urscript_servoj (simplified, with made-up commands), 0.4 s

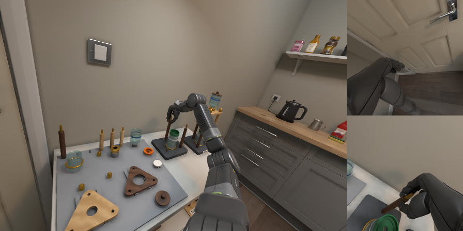R joints -9 76 66 72 66 -78 -6, 381 -772 168, 13 -6 -99, 85 -50 14, 10, tips 15 34 123, 22 60 127, 4 58 127, -10 41 66, -21 39 60. L joints 124 16 -53 77 64 -115 50, 568 79 382, 0 0 -100, -100 0 0, 96, tips 15 12 123, 21 -106 124, 4 -106 125, -13 -107 122, -28 -104 102. Torso joints 129. Base. Head -68 17. Camera 162 -90 496, 27 -89 -38, -90 -37 23
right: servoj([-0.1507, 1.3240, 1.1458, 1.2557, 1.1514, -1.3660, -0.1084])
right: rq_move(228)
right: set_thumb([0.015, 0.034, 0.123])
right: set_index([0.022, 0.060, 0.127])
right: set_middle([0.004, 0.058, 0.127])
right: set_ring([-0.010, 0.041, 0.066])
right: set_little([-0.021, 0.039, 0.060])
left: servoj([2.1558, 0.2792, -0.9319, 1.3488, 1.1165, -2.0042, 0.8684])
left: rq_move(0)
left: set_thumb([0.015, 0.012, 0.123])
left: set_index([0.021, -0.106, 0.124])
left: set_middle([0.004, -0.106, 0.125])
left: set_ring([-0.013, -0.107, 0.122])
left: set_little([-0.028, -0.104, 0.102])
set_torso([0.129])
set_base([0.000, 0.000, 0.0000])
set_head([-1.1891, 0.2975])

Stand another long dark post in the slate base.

right: rq_move(224)
right: set_thumb([0.015, 0.033, 0.123])
right: set_index([0.021, 0.061, 0.127])
right: set_middle([0.004, 0.059, 0.127])
set_base([0.000, 0.000, 0.0001])
set_head([-1.1863, 0.2977])
